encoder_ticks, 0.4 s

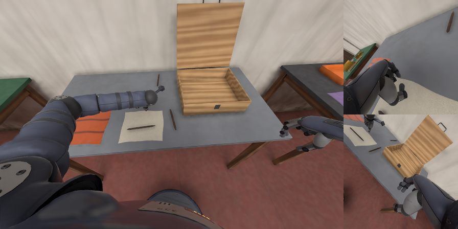R joints -24 80 32 128 89 -65 -2, 410 -330 1055, 0 0 -100, 82 57 0, 39, tips 15 20 124, 24 74 125, 6 74 125, -10 40 66, -22 39 60. L joints 62 44 -86 93 29 -95 119, 569 331 856, 7 10 -99, -42 -90 -12, 9, tips 18 -29 106, 18 -64 108, 7 -43 74, -10 -40 66, -21 -39 59. Torso joints 734. Base. Head 15 52. Camera 123 19 1439, 60 16 -79, 26 -97 0
1779,2963,2415,3503,3065,1310,2027,39,15,20,124,24,74,125,6,74,125,-10,40,66,-22,39,60,2756,2553,1071,3103,2383,962,3401,9,18,-29,106,18,-64,108,7,-43,74,-10,-40,66,-21,-39,59,734,0,0,2048,2218,2639

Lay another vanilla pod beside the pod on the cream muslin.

1778,2963,2415,3502,3065,1310,2026,39,15,19,124,24,74,125,6,75,125,-10,39,66,-22,39,60,2753,2452,1149,2887,2396,953,3559,10,18,-29,106,18,-63,108,7,-44,73,-10,-40,65,-21,-39,59,734,0,0,2048,2217,2638
